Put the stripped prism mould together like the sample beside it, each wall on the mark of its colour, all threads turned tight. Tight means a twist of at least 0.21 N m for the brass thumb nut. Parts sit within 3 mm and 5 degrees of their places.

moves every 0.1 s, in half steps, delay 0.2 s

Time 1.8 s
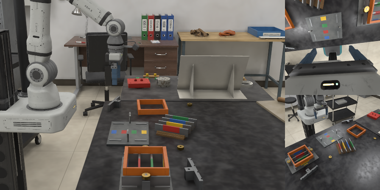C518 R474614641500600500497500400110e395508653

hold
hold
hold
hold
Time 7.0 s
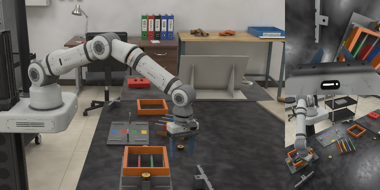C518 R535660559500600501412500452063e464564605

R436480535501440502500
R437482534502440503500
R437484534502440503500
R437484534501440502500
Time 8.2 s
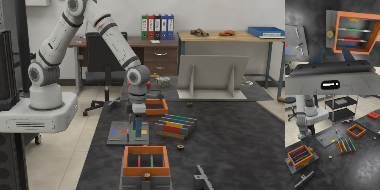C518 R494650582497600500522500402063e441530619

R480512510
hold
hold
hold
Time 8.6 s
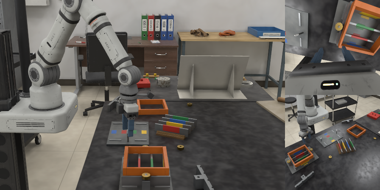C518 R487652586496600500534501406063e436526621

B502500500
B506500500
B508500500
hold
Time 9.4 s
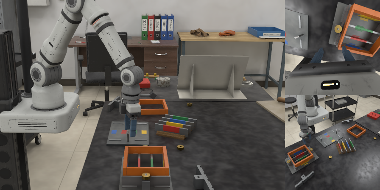C518 R489652586496600500533501406063e439526621

hold
R521502484500490500500
R547504466500478500500
R573508448500466500500
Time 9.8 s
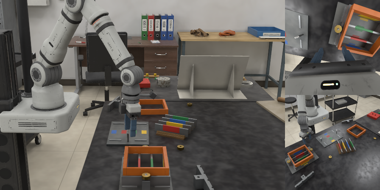C518 R491652584496600500536501407063e440527620

R588508437498454501500
R594510432497444502500
R594510432497440502500
R590508433495440504500
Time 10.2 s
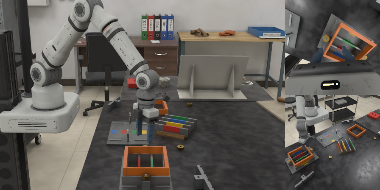C518 R509654572495600498564501424063e451538613

R588508434492440503500
R588508434490440503500
R590510433485440504500
R593512430481440502500
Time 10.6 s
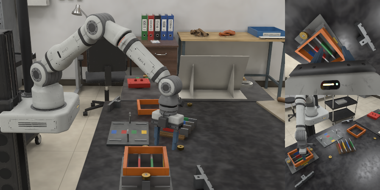C518 R526655559494600492589502454063e460550608

R594518429480442500500
R588530434482450499500
R575540444483460498500
R550544464488474497500
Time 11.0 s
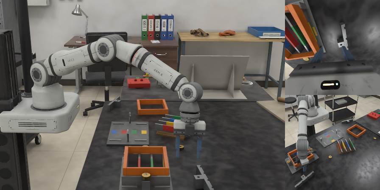C518 R547660542499597477600501500063e472577603

R525540480492486496500
R511522491
hold
R500500500
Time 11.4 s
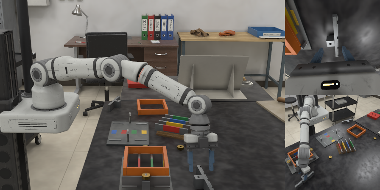C518 R555668537504596471599500513063e475591602

hold
R500502500
R498514501
R496528505
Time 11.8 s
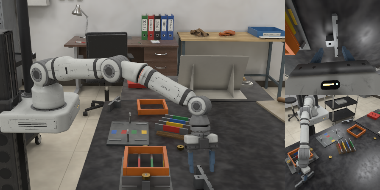C518 R555668537504596471599500513063e475591602

R498536504
R498538501
R500536500
R500528500
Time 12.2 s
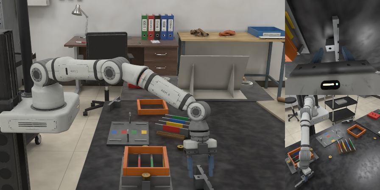C518 R554674538504596471599500513063e476593602

R500516500
hold
hold
hold
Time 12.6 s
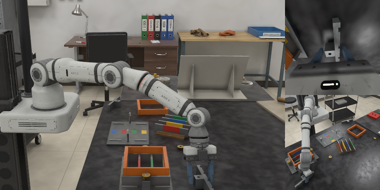C518 R555679537504596471599500513063e476597601

R498500501500498500460
R498500501500498500460
R500498500500500500460
R502498499500500500460
R500498500500500500460
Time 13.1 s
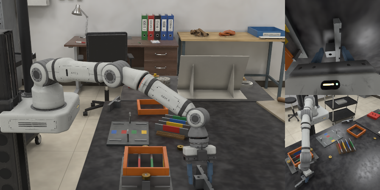C518 R554679538504596471599500514056e476596601

R498500501500500500460
R498500501500500500490
R498500501500500500490
R498484501500500500490
R496456505
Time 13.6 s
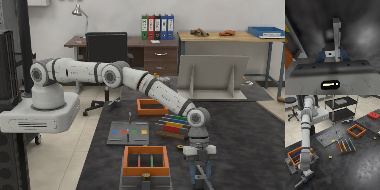C518 R555679537504596471599500513044e476597601

R492420519500506500500
R481396540499514498500
R468398566499522498500
R455418588500528500500
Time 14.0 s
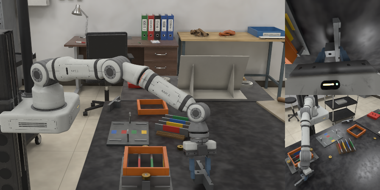C518 R553669540502596471599501510044e475582604

R449446603500534500500
R446470610500536500500
R445480611500538500500
R443484613500540500500
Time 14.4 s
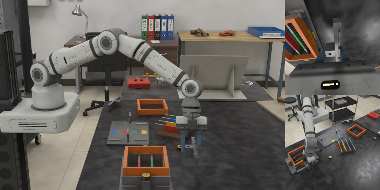C518 R545656557497595470600500491044e471563613

R442486614500542500500
R442486614500542500500
R442486614500544500500
R443486615500546500500
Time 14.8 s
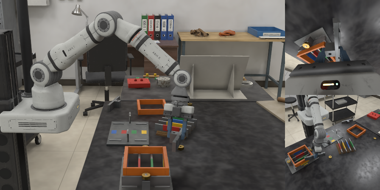C518 R533654581489595472593500463044e466548625

R444488614500546500500
R444488614500544500500
R443488613500544500500
R443486615500544500500
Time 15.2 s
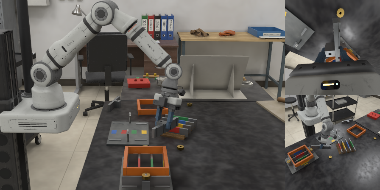C518 R519652608480595478573500431044e460537639

R444486614500544500500
R444488614500544500500
R444488614500542500500
R446488616500540500500
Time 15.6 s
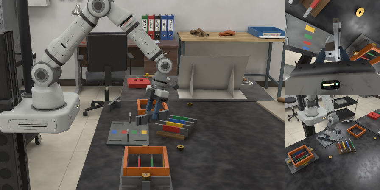C518 R509651630475596485551500414044e456532646

R446490616501538502500
R444494614501536502500
R448502609498534501500
R452514601498528501500
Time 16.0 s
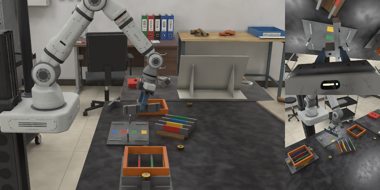C518 R497650654471596493523500403044e450527656

R463526577500522500500
R477536546501514502500
R490530520
R498512507
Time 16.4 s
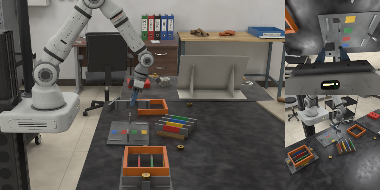C518 R487653675471596499502499400044e447525664

hold
hold
hold
R498496501
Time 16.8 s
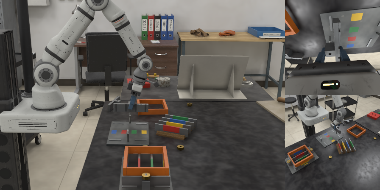C518 R486658678470595500500500400044e449527666

R492496503
R490496503
R492498503
R496502501
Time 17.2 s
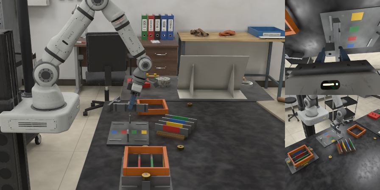C518 R485658678470595500500500400044e449527666

R500504500
R500506500
R500506500
R500506500
